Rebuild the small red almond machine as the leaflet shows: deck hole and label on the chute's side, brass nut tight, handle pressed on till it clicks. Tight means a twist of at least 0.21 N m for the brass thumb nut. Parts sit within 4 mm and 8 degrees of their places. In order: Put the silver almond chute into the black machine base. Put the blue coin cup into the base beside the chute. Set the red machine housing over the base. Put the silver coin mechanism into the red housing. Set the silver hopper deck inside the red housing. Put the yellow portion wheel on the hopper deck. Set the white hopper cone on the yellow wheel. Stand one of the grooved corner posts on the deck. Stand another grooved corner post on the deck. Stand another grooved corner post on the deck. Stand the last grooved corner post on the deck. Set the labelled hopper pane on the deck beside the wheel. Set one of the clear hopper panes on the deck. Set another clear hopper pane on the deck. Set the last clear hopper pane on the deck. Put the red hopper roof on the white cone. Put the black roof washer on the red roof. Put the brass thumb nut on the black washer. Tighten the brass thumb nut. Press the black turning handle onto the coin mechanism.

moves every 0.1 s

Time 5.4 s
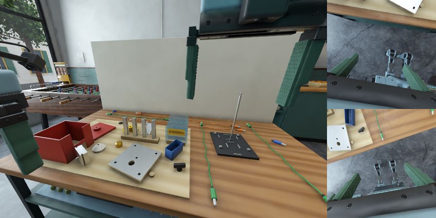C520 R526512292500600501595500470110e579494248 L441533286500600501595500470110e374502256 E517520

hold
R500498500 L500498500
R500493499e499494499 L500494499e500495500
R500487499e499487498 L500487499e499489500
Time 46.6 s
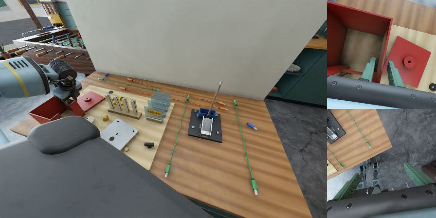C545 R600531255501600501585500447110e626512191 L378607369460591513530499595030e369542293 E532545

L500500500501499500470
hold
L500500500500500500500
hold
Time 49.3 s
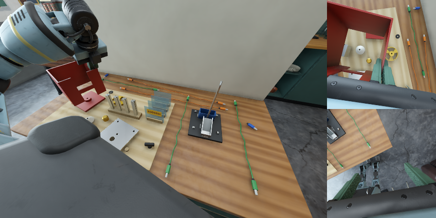C545 R600531255501600501585500447110e627511190 L429561369470591528567499574004e384539313 E532545

L558473500500511502500e532475524
L561476499500512501500e535475524
L562477498500512501500e536472520
L562477496500512501500e538467516
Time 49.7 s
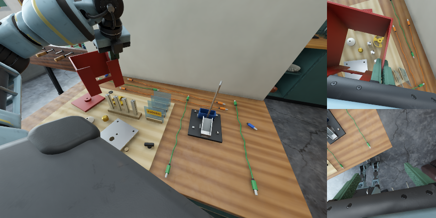C545 R600531255501600501585500447110e626511190 L454551369475591533579499562004e398527323 E532545

L562479494500512502500e542462512
L562480493500512502500e542464508
L562481491500512501500e545472508
L563483490500513501500e547479507
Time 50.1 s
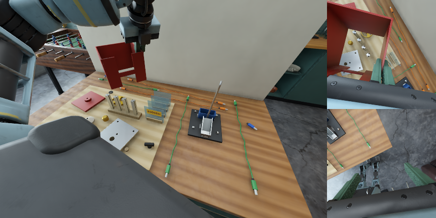C545 R600531255501600501585500447110e626511191 L481544366481591537588499547004e417514328 E532545

L563483488500513501500e548482505
L562484487500513502500e549484502
L562484486501513501500e549485499
L563487484501513501500e549488496
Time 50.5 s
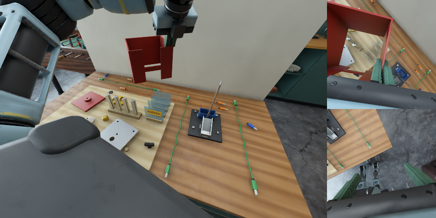C545 R600531255501600501585500447110e626511191 L508538361489591540596499529004e438507329 E532545

L562487483501514501500e550489493
L562489482500515502500e552493491
L562489482501514501500e551495488
L562490481501514501500e550496484
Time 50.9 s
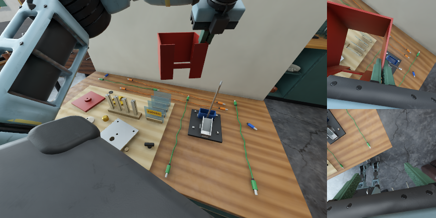C545 R600531255501600501585500447110e626511191 L535533353498591541600499508004e460504326 E532545

L562492481501515501500e551497480
L562493481501516501500e550500477
L562496481501516501500e550505474
Re501504501 L559500482501516501500e548508472
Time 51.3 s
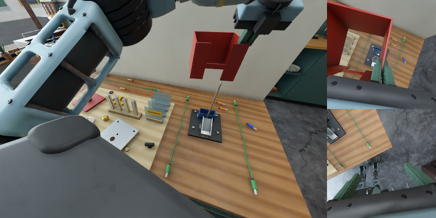C545 R600532255501600501585500447110e626512191 L562532345507591540599499484004e482505317 E532545

L545517486501512501500e534513482
Re500502501 L529532491501507501500e517517495
L512535497502503500500e503515505
L502540500e497518511
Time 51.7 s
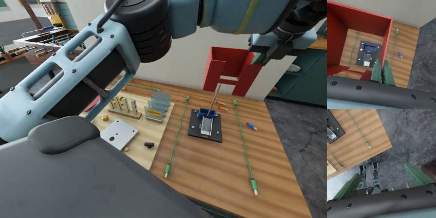C545 R600532255500600501585500447110e627512191 L573546341512591540597499474004e492511313 E532545

L498531502e493512512
L498536500e496516510
L498544500e498522511
L500538500
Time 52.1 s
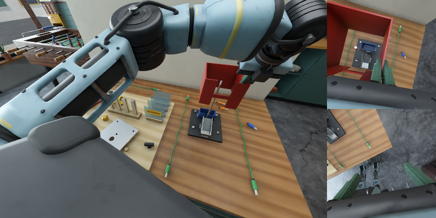C545 R599531255500600501585500447110e626512191 L573562342512591540597499474004e490518318 E532545

L499537500
L499540499
L499540500
L499539500
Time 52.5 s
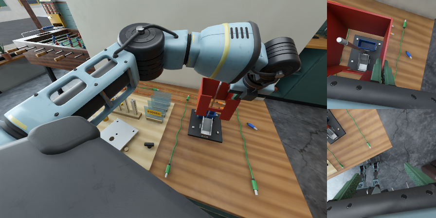C545 R599531255501600501585500447110e626512191 L573580342512591540597499474004e490526321 E532545

L499534500
L499528499
L499515499
hold
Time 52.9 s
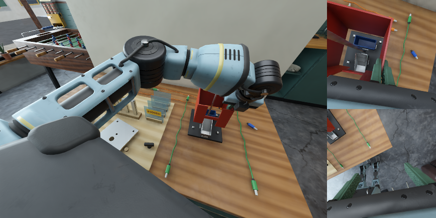C545 R599531255501600501585500447110e626512191 L573590342512591540597499474004e490532322 E532545

hold
hold
hold
L499498499502500501500
hold
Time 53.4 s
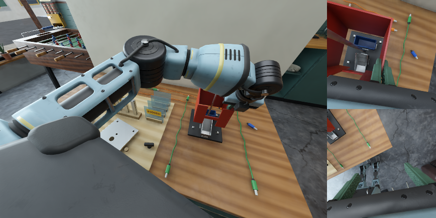C545 R599531255501600501585500447110e626512191 L573590342511591541597499474004e490532322 E532545

hold
hold
L499509500
L499520500
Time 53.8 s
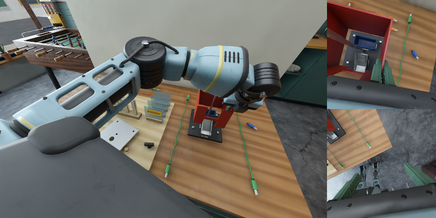C545 R599531255501600501585500447110e626512191 L573593342511591541597499474004e490533323 E532545

L498526500
L499523500
L499518499
L500512499
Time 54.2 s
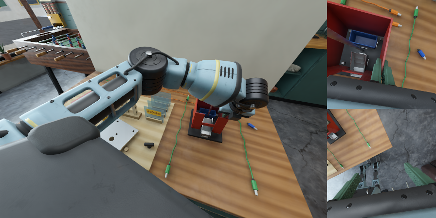C545 R599531255501600501585500447110e626512191 L572603342511591541597499474004e491539323 E532545

L500508499
L499508500
L499505500
hold
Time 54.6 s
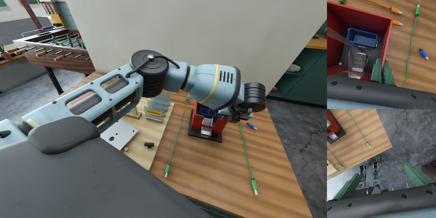C545 R599531255501600501585500447110e626512191 L573605342511590542597500474004e491540323 E532545

hold
L499502500500500500516
hold
hold
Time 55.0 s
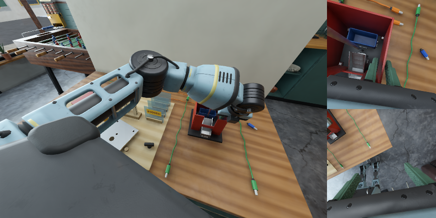C545 R599531255501600501585500447110e627512191 L572606342512590542597499474020e491541323 E532545

hold
L500498500
L500489500
L500478500
L500472500
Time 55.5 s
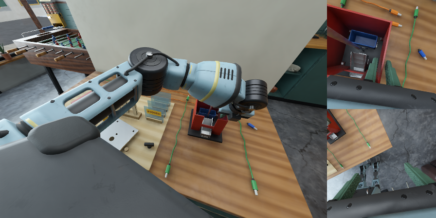C545 R599531255501600501585500447110e626512191 L572601342511590542597500474020e491538323 E532545

L498471499499500500528
L485474493499499500500
L469478488498498500500
L453487489496495501500
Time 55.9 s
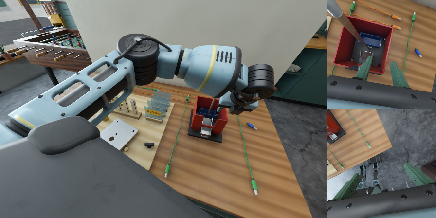C545 R599531255500600501585500447110e626512191 L566590339511591540597499475048e484531326 E532545

L442497494494492502500
L438504498492490502500
L437507500491490501500
L437507501492490501500
